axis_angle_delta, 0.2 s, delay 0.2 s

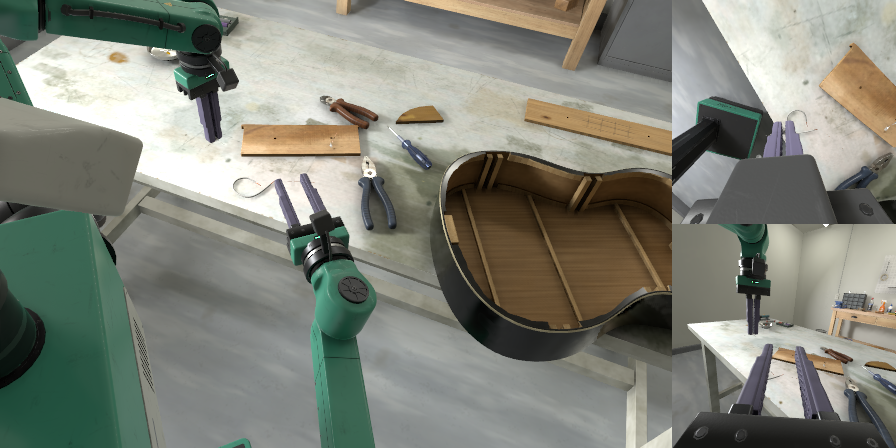R 377 294 157, 4 100 0, 100 -4 0, 30. L 297 497 125, 0 0 -100, 92 40 0, 4. Camera 195 -242 714, 29 59 -75, 92 -39 5

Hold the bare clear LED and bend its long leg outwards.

right position: 0.0 0.0 0.0
left position: -2.7 2.6 -7.5; rotation: 0.88 0.47 0.03 0.4; gripper: 0.0
